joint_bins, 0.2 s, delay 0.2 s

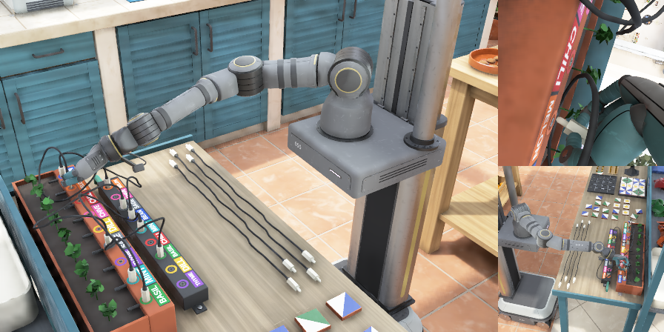R joints 46 95 83 60 -147 25 -2, 757 -160 104, 58 -61 -54, 77 63 11, 3, tips 15 26 91, 16 46 93, 5 38 52. Torso joints 574. Base. Camera 954 982 841, -44 -72 -54, -85 52 0

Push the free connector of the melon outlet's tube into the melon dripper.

125 125 124 124 143 130 115 0 128 128 128 128 128 128 128 128 128 128 128 128 128
